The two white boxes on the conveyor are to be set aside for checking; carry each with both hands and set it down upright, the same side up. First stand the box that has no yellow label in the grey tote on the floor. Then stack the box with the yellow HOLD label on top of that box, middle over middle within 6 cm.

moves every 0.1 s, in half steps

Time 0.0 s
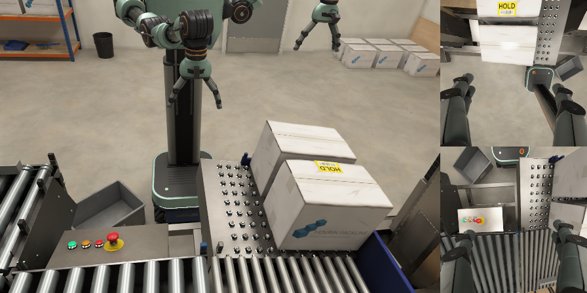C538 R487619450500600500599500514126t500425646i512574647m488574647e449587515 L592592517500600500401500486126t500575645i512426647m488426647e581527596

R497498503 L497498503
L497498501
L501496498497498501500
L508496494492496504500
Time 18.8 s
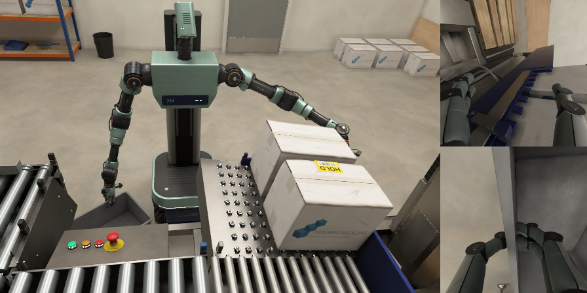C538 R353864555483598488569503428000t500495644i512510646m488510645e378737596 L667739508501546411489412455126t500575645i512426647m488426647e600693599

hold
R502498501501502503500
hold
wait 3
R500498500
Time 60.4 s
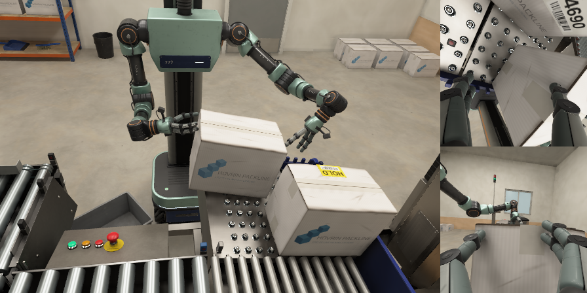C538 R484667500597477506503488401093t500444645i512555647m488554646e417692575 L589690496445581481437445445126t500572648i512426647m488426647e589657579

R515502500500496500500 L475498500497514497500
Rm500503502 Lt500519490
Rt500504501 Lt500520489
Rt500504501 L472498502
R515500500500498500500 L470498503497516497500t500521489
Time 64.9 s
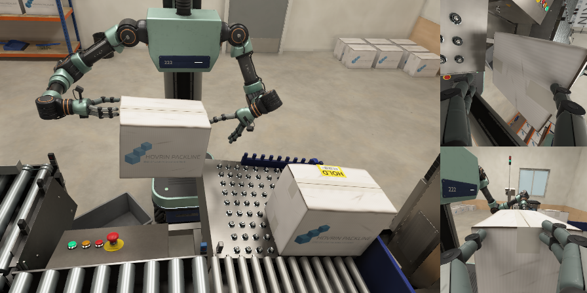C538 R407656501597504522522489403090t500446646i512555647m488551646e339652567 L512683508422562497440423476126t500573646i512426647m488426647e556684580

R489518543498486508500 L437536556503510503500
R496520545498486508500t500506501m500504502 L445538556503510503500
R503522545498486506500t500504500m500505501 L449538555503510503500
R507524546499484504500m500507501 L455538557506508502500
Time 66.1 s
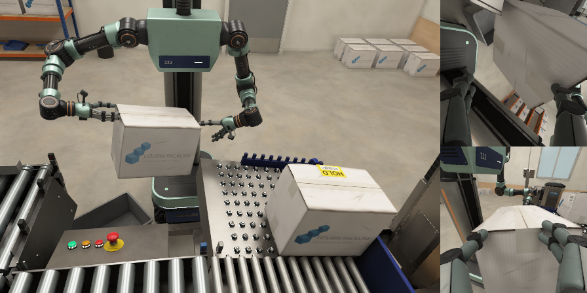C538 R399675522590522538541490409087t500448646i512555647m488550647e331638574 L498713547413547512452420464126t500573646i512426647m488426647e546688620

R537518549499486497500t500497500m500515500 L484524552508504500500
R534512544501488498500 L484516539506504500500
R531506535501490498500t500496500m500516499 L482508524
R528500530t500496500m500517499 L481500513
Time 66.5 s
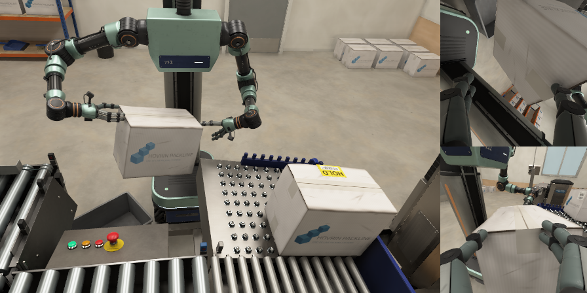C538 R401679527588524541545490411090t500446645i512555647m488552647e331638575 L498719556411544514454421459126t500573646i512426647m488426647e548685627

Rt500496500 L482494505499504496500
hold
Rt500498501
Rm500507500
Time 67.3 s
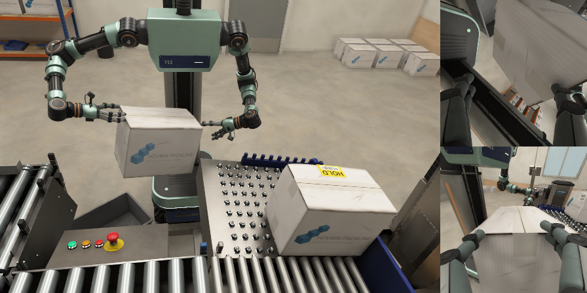C538 R402680528588523541545488411091t500446645i512550647m488560645e331638576 L498720557411544515454421459126t500573646i512426647m488426647e548685628

R522496517497492489500t500526500i500485500m500479503
R519496521498490487500t500492500i500507500m500496502 L483490493497504495500
R518496522498488485500
R518496522502486482500 L483490493497502495500
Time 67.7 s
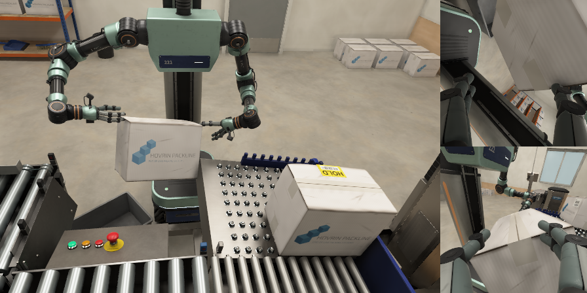C538 R402680527590518540543483411087t500449646i512551647m488554644e333642577 L498720557412546515452422459126t500574646i512426647m488426647e547686627

R519498521502484480500m500503503
R519498521500484479500
R517498520501484484500m500492505 L485490493
R517496520500482485500m500485506 L488490492497502495500
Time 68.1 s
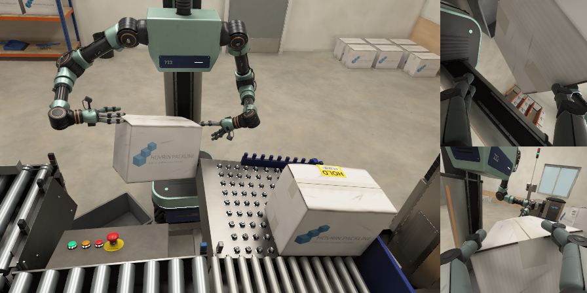C538 R402681527591507541542479412100t500445646i512554647m488572643e338653579 L497720557413547515451422460126t500574646i512426647m488426647e546686627

R517496518502482488500m500479506
R517494518500484492500m500472507 L487490494
R516494517m500467507 L487490494
Rm500463506
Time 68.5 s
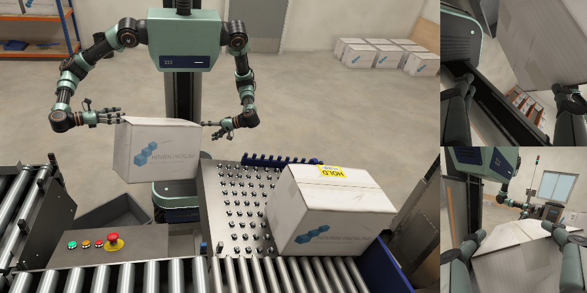C538 R402681527591503542541477412101t500445645i512554647m488572644e340657579 L498720557414548516450423460126t500574646i512426647m488426647e545686627

Rm500461505
Rm500460504
Rm500463502
Rm500471501
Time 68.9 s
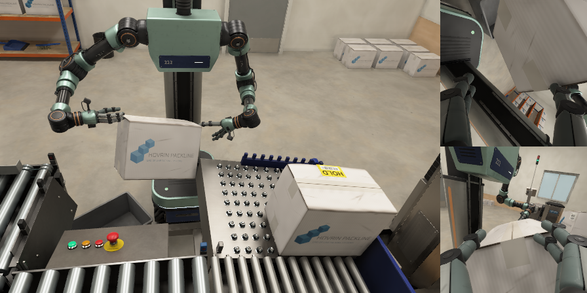C538 R401681527591503542542477412081t500445646i512554647m488532644e340657579 L498720557413548515450423460126t500572646i512426647m488426647e546686627

Rm500487502
Rm500509506 Lt500528483
Rm500520511
Rm500530505 Lt500504498
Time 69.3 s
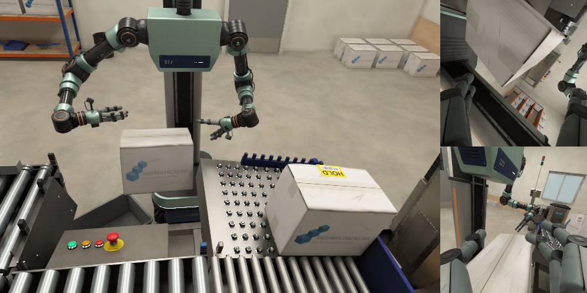C538 R404681530588503547546477414080t500444645i512554647m488530649e342660579 L496719556413548515451422461126t500599631i512426647m488426647e543687627

Rm500525500 Lt500482511
Rm500521498 Lt500478514
Lt500483509
R501498503 Lt500491504
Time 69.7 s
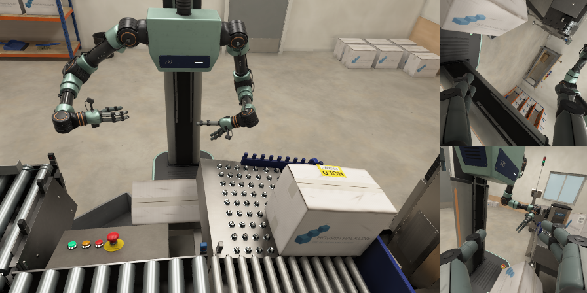C538 R404681530588502548547477415091t500445645i512554647m488552647e343661578 L496719556414548515450423461126t500578644i512426647m488426647e543687626

hold
Rm500501499
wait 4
R502500501499500502500 L501500503
R500510494496500507500 L503506503504496499500
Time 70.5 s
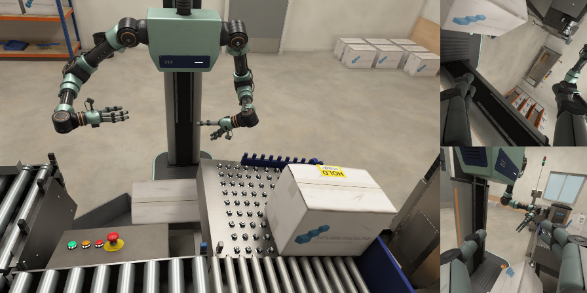C538 R404681530588503548547477415092t500445646i512554647m488554646e343661578 L496719556414548515450423461126t500575645i512426647m488426647e543687626

R500522485493500515500 L505516504507492498500
R500538475488500524500 L510526503509486497500
R499552464486500531500 L511534504512482495500
R496560459484502537500 L513540504514480494500
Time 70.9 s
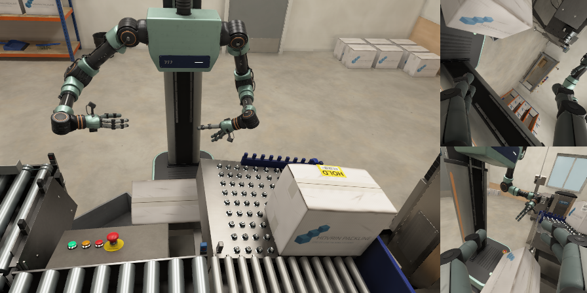C538 R403690524586520547551478417092t500445645i512554647m488554646e346664574 L498724556414549511452427451126t500575645i512426647m488426647e544686629

R496560459486502538500 L511540504514480494500
R494562458488502538500 L513540506514478494500
R497562457488504538500 L513540506514478494500
R497560457490506539500 L515542505514478494500
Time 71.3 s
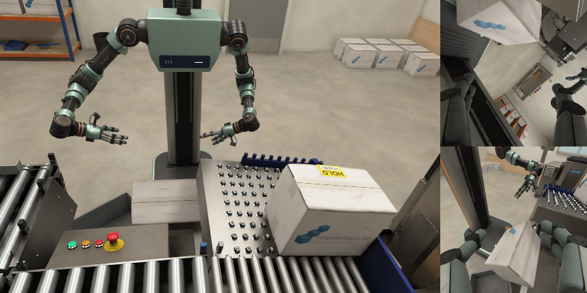C538 R402704515578547543554485417092t500445645i512554647m488554646e352670569 L500733557415552503458436436126t500575645i512426647m488426647e545684632

R495560456491506537500 L513540504512476495500
R495558456493506537500 L513540504510476495500
R495558456494508540500 L513542504510476495500
R494558458494508540500 L516540503510478495500
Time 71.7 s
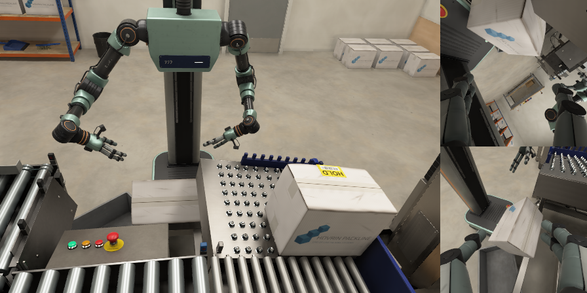C538 R400718505564568537553496415092t500445645i512554647m488554646e361675563 L503743557417555493468443424126t500575645i512426647m488426647e546683635

R495556461496508539500 L516540503510478495500
R495552463497510537500 L514538502510478495500
R495550463496510539500 L513536504509478497500
R494548465496510539500 L513536504508478496500
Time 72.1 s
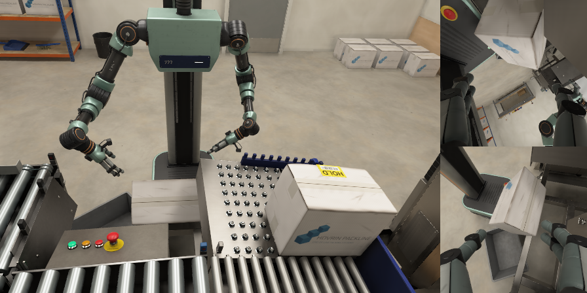C538 R398730496545584532546509412092t500445645i512554647m488554646e371680557 L506751557421559485479450416126t500575645i512426647m488426647e545682637

R497542470499508537500 L514534502508480496500
R496532478499506531500 L512528502505484497500
R497520484499504523500 L508518502503488497500
R498510493498502514500 L503508503
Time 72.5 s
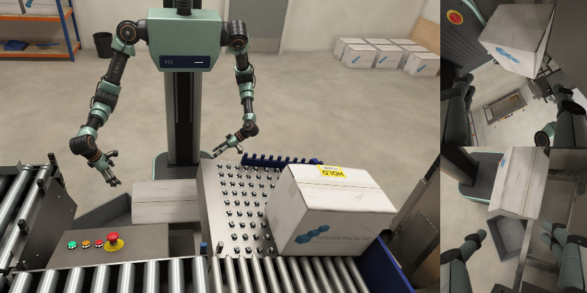C538 R397738490527592530539518410092t500445645i512554647m488554646e380682553 L509758557424561478489454412126t500575645i512426647m488426647e545681638

hold
L500498500500498500500
hold
L500498500500500500500
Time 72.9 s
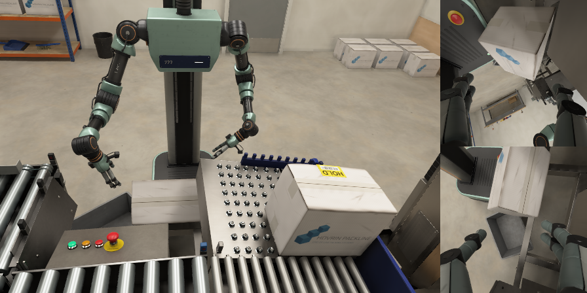C538 R397738490525592529538518409092t500445645i512554647m488554646e381682553 L509758557425562477490454412126t500575645i512426647m488426647e544681639

hold
hold
R500498500
R502498501 L499498502
hold
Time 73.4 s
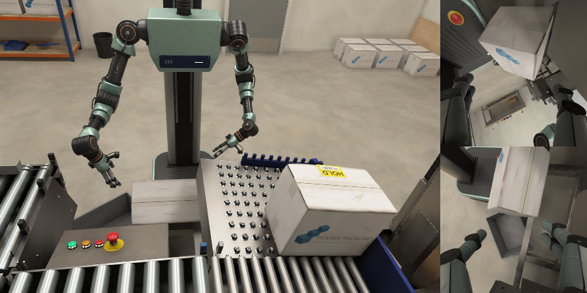C538 R397738490525592529538518409092t500445645i512554647m488554646e381682552 L509758557425562477490454412126t500575645i512426647m488426647e544681638

hold
hold
R500502500 L499502502
R500510500e501512498 L500510500e500514500
R499524502e498528499 L500524500e502528501
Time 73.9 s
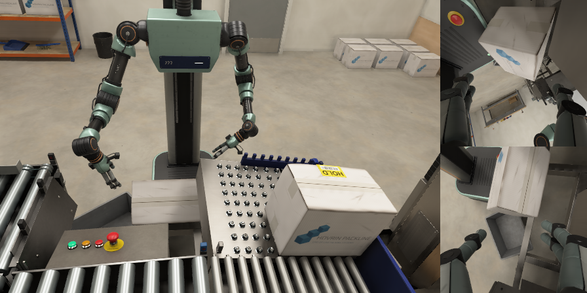C538 R397740490525592529538518409092t500445645i512554647m488554646e382683552 L509760557425562477490454412126t500575645i512426647m488426647e544682638

R501538503e500540500 L502538501e502540501
R499548502e503542499 L501548503e499544497
R500548500e503542499 L499550502e497544495
R500544500e501542498 L499544502e499544497
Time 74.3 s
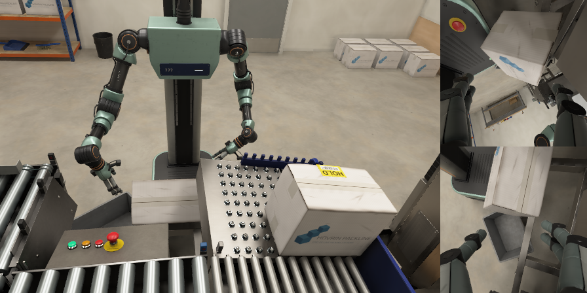C538 R397751490525592529538518409092t500445645i512554647m488554646e382692552 L509770557425562477490454412126t500575645i512426647m488426647e544691638

R501542503e500542500 L500544500e500544500
R501538503e500542500 L500538500e500542500
R499536502e500540500 L499538502e502540501
R500538500e499540497 L501540503e502540501
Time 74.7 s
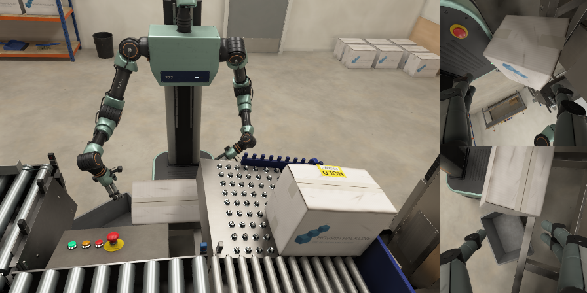C538 R397759490525592529538518409092t500445645i512554647m488554646e382701552 L509779557425562477490454412126t500575645i512426647m488426647e544700638

R500538500e500540500 L501540503e502540501
R500538500e500540500 L500538500e500540500
R499540502e500540500 L499538502e500542500
R499540502e500542500 L500538500e500542500
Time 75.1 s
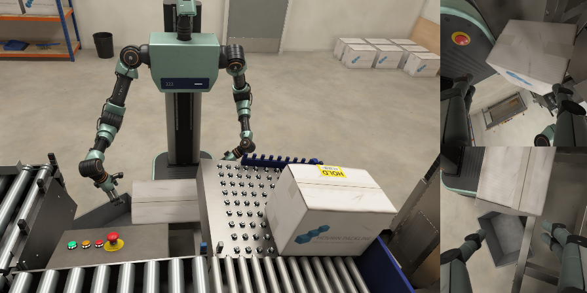C538 R397768490525592529538518409092t500445645i512554647m488554646e382710552 L509788557425562477490454412126t500575645i512426647m488426647e544709638

R499538502e500542500 L500538500e502542501
R499530502e498542499 L500532500e503540503
R500518500e496532499 L499520502e505528506
hold
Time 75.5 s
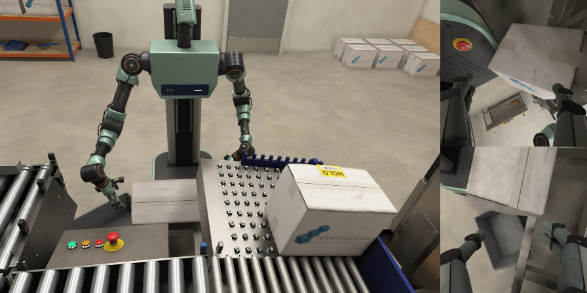C538 R397774490525592529538518409092t500445645i512554647m488554646e381718552 L509794557425562477490455412126t500575645i512426647m488426647e544717639

hold
hold
R501500503 L500500500
hold
R500502500502502501500 L501502498
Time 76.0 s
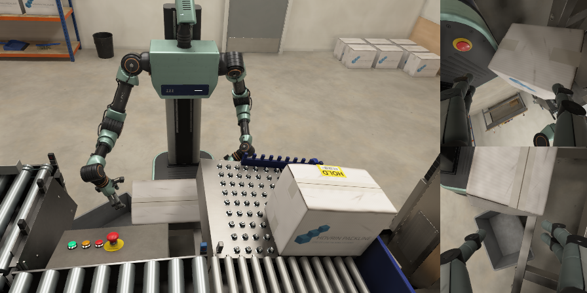C538 R398774490525592529538518409092t500445645i512554647m488554646e381718552 L509793557425562477490454412126t500575645i512426647m488426647e544717639

R495510494503506505500 L500508494498494499500
R491522489505512510500 L500516485499488497500
R486534485509518518500 L500526479499484497500
R483540480512522523500 L499534470497480497500
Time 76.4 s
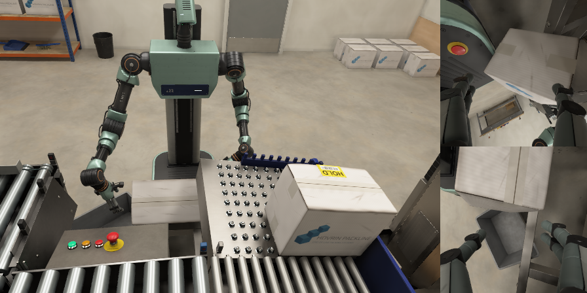C538 R395779488520593532529525408092t500445645i512554647m488554646e385717548 L509797554427562471496454411126t500575645i512426647m488426647e542718637

R483542480512522523500 L498536466495478494500
R483542482512522523500 L500534460496478492500
R484540485509524524500 L500534454494480492500
R488540486507526523500 L499534449491482489500
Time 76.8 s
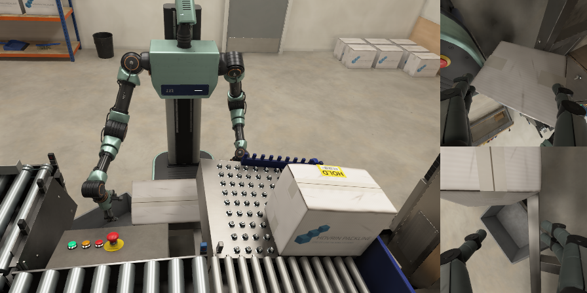C538 R392788484511592538507537407092t500445645i512554647m488554646e391713538 L509805545436564458507451413126t500575645i512426647m488426647e536722633

R490536491505528518500 L496532444490488486500
R496530492505532512500 L493530443490494484500
R501524496505534506500 L491524447492500485500
R506520500503536503500 L488520450492504485500
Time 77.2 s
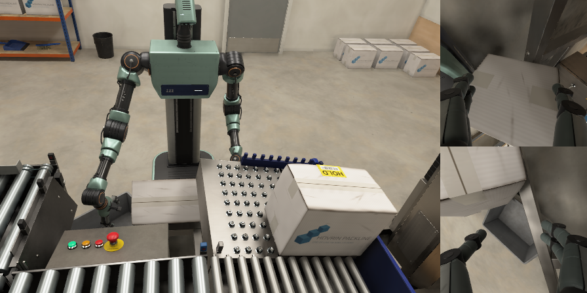C538 R391795482511591540483541410092t500445645i512554647m488554646e393707530 L508812533444567450506444417126t500575645i512426647m488426647e530725625

R505516504502536501500 L487516454494506486500
R508514502501534496500 L486512458495506488500
R509512505504534495500 L485510460497506491500
R509510505503532497500 L487506462496504492500
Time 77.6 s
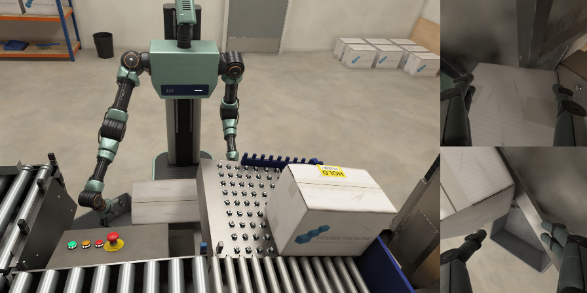C538 R393799483523590538461544419092t500445645i512554647m488554646e392702526 L505815523448569450498441420126t500575645i512426647m488426647e526728616

R507506504503526497500 L489502469498504493500
R503504503501518498500 L491502481
R502498501500510500500e499488489
Re500492494 L499498497
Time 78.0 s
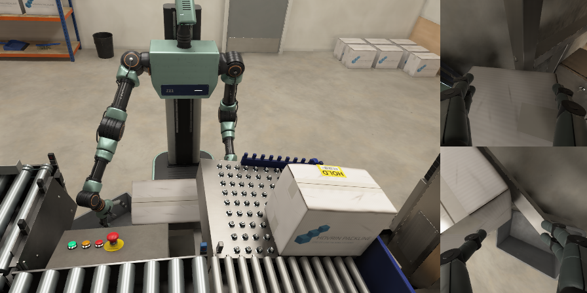C538 R394800483529589535450545426092t500445645i512554647m488554646e392700524 L503816518449571451494440420126t500575645i512426647m488426647e524728612

hold
hold
R508500500e504512508 L494504500503500499500
R517500499499500502500e508522515 L486508498504500499500
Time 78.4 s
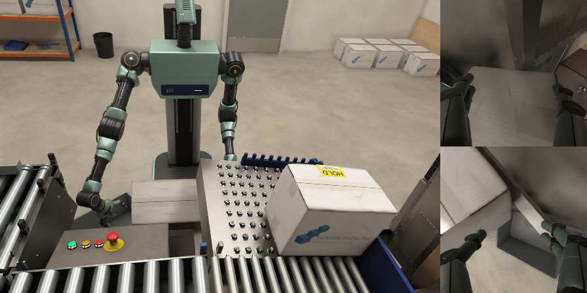C538 R394800483529589535450545426092t500445645i512554647m488554646e392700524 L503816518450571451494441420126t500575645i512426647m488426647e523728611

R521500500 L482506497504500499500
R520498502499500502500 L484500497
R517498505 L486498498
R513498504 L488498498
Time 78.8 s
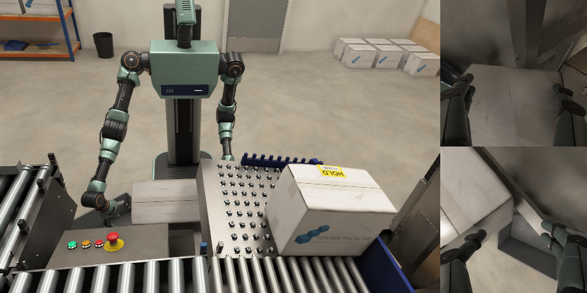C538 R398801483528590535450544426092t500445645i512554647m488554646e393705528 L499817518450572453494442419126t500575645i512426647m488426647e521729610

R510498503 L492498500500502500500
R510498501500502500500 L494498500
R512498502 L492498500500504500500
R515500500t500498500 L489498501499506497500
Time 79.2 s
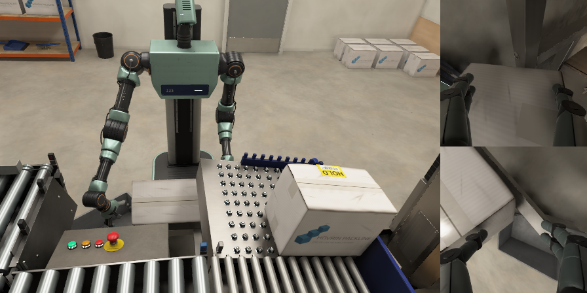C538 R399801483527589535450545426089t500447646i512554647m488554646e394706529 L498817517450572453494442418126t500575645i512426647m488426647e520729610

R515500500499504497500t500496500 L487498500499508497500
R519500500 L484496499
R521502500498506499500t500493500 L482496498499510497500
R523502501t500492499 L479496500499512497500
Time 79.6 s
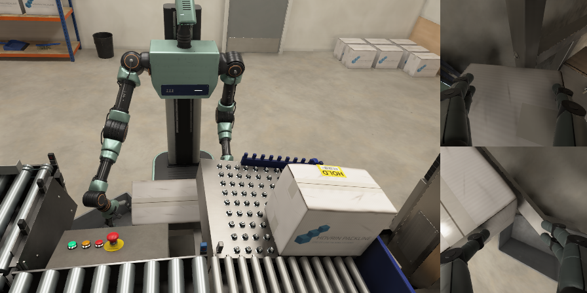C538 R400800483528589535450545426086t500451646i512554647m488554646e394707530 L498817517450572452494442419126t500575645i512426647m488426647e520729610

R525504501t500489499 L477496499
R527504502t500487499 L477496499499514496500
R529504501498508499500t500484499 L475496500t500500501
R531504501t500482499 Lt500500501
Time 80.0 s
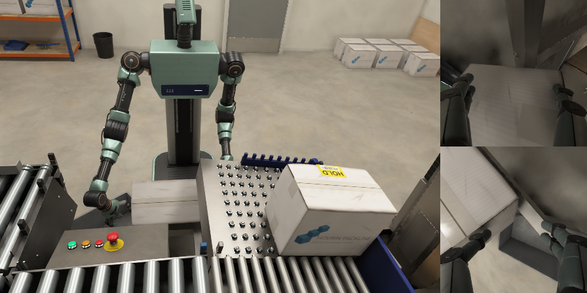C538 R400800483528590535449544426083t500454645i512554647m488554646e394708531 L498817517450573453494443418126t500575645i512426647m488426647e520729610

Rt500480498 L473496500497516497500
R534506500t500478498 L473496498497518495500
Rt500476498 L473496498
R534506500499508497500t500475497
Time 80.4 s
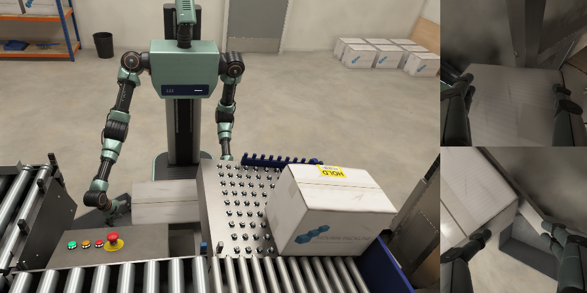C538 R400800483527590535450544426083t500453646i512554647m488554646e394708531 L498817517450573453494443418126t500575646i512426647m488426647e520729610

Rt500473496
Rt500473496
Rt500471495 Lt500500499
Rt500471495
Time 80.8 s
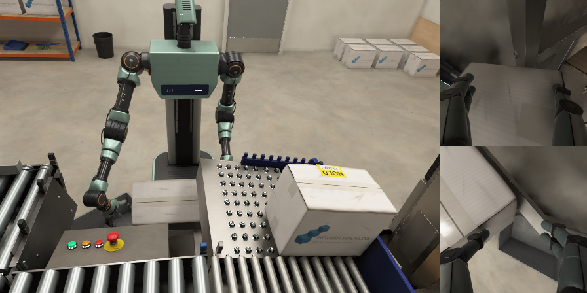C538 R400800483528589535450545426087t500450646i512554647m488554646e394708531 L498817518450572452494442419126t500575646i512426647m488426647e520729610

Rt500471494
Rt500471494
hold
R537502501t500470493 L471494497
R537500503499510497500 L469492499497518495500t500501500
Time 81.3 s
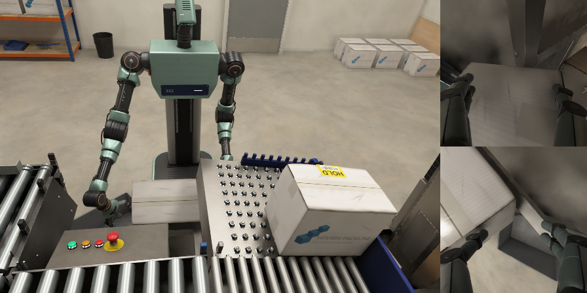C538 R399800483527590535451544425089t500447646i512554647m488554646e393708531 L498816517450572452494442419126t500575645i512426647m488426647e520729610

R534496504497508495500t500470492 L468488501497520495500
R532492506497508495500t500470492 L466482502497522497500
R527488508495506494500t500470492 L461478503495522496500
R526482512496506492500 L458474506495522496500
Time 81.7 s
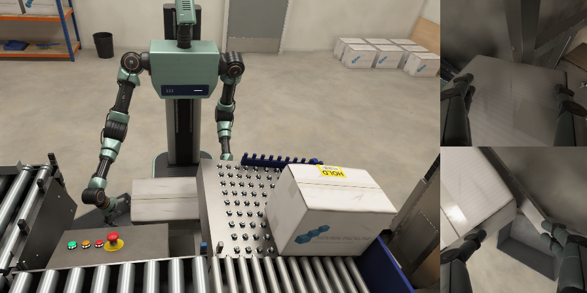C538 R398799485528590534454543422092t500445646i512554647m488554646e391711536 L496813518448570451495440420126t500578644i512426647m488426647e519728612

R522478515496504492500 L457472512497522497500t500498501
R522476517496504492500 L455472515497522497500t500495502
R519476519495504494500 L457472518497522497500t500493503
R521478519495506494500 L458474520499524497500t500490505
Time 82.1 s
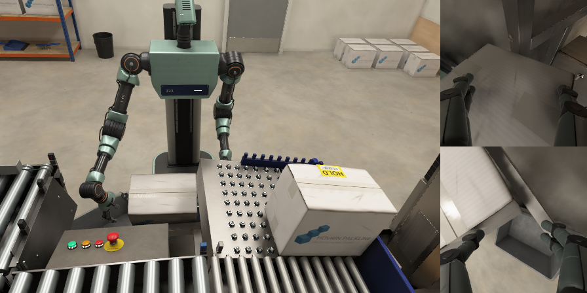C538 R395794489529590532460542418096t500441645i512554647m488554646e386716544 L493807521445567451496439421126t500583642i512426647m488426647e517727617

R519478521497506495500t500476492 L459472523499524497500t500488505
R519478519497506495500t500478493 L459472525501526496500t500486506
R517478518497506497500t500480494 L461474525502526494500t500484507
R517476520495508496500t500484495 L462474528504528495500t500482507
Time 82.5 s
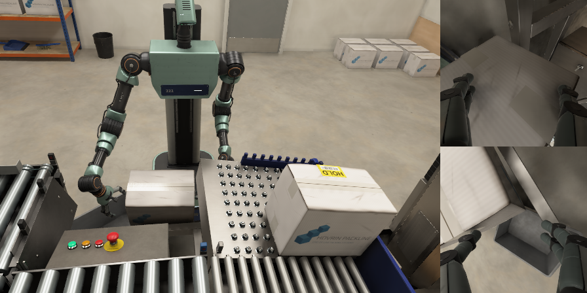C538 R392791494528591531465539415101t500436644i512554647m488554646e382718552 L489801525440566454495440420126t500583642i512426647m488426647e515726622

R515478519495508496500t500486496 L461476530504528495500t500481508
R514478521497508497500t500489496 L461476532506530495500t500479508
R512480521497510495500t500491497 L462476534506530495500t500478508
R512480521497510495500t500493498 L461478536506528495500t500477508
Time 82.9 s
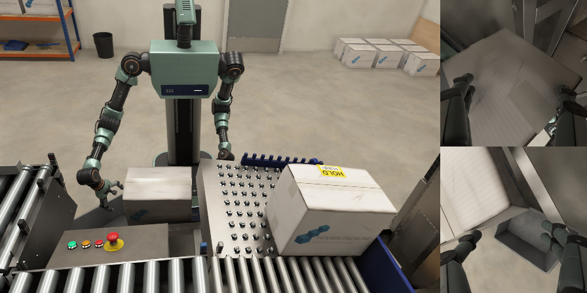C538 R389787499528592529470537412099t500438644i512554647m488554646e376719559 L486795531435565460493443418126t500581643i512426647m488426647e514725625

R511480524498512493500t500493499 L461478536508528496500t500476508
R511482526498512493500t500494499 L461480538509528497500t500476508
R513484527499512491500t500493499 L463480539511526497500t500476508
R514484529499512491500t500493499 L465482544511526497500t500476507
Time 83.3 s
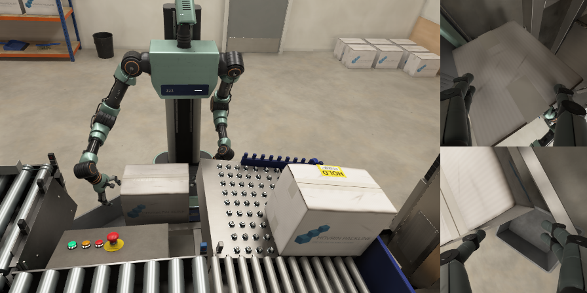C538 R386784505531591528473536411092t500445644i512554647m488554646e369717566 L483790537431564467492448415126t500577645i512426647m488426647e512723629

R518486531499514491500 L470484543511526497500
R521488527497514491500t500490499 L472486542511524497500t500478506
R524490524t500488500 L474488536511522497500
R525492520498510493500 L476492530508522496500
